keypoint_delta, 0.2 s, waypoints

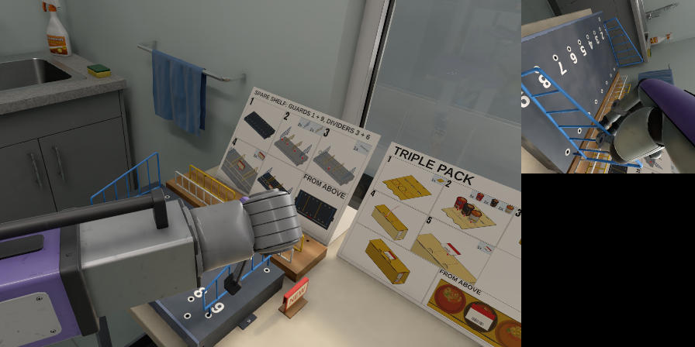R 13 469 503, 34 85 40, -75 -1 66, 0, tips 15 41 122, 23 53 120, 6 53 122, -8 30 73, -18 32 65. Base. Camera 1474, 4 53 85, 100 -8 0

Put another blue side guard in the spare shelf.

R497500498502500500502500500t501503499i501500500m500499499r500500499l500500501 B500500500
